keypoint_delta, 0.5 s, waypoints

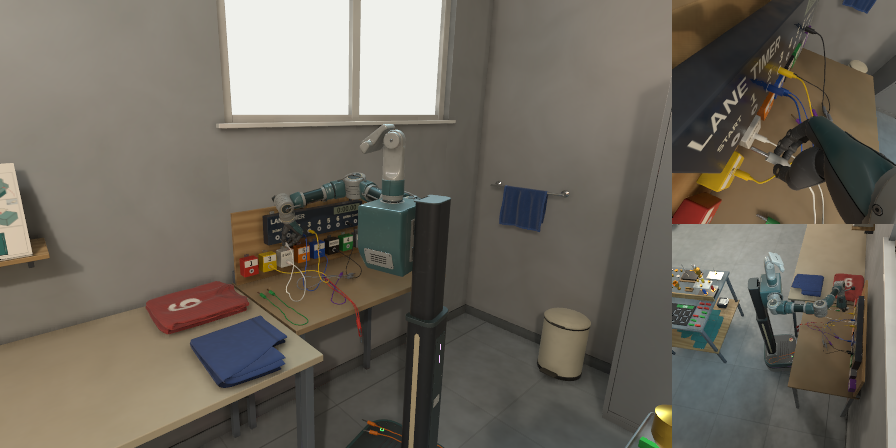R -222 557 1718, -40 91 11, 76 26 60, 9, tips 14 34 125, 24 57 126, 6 59 126, -10 43 56, -22 42 51. Base. Camera 1556, 0 26 96, 100 0 0

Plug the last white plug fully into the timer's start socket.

R475485532525512481512507469t503520493i497488495m499491496r500500500l500500500 B500500500
